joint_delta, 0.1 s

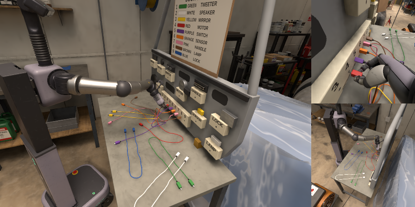R joints 84 54 81 72 -130 -81 168, 599 -423 110, 62 -17 -77, -54 -80 -26, 4, tips 13 26 104, 14 47 105, 6 38 53, -9 36 47. Torso joints 808. Base. Camera -239 -988 673, 69 54 -48, 63 -78 3

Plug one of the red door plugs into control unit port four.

R500491500482503506491496t504520493i503481491m500500500r500500500 B500500500
